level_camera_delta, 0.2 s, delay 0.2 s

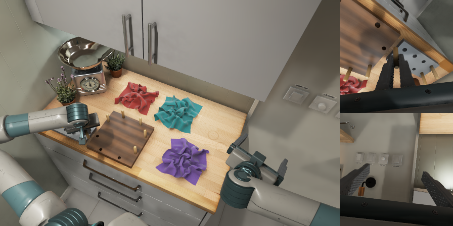R 341 691 393, 57 47 68, -77 0 64, 128. L -316 978 624, -13 94 32, -93 -1 -37, 13. Base. Camera 1092, 5 79 61, 100 -6 0

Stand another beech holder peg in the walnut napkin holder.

R500500500500500500500 L607501445499500499487 B500500500
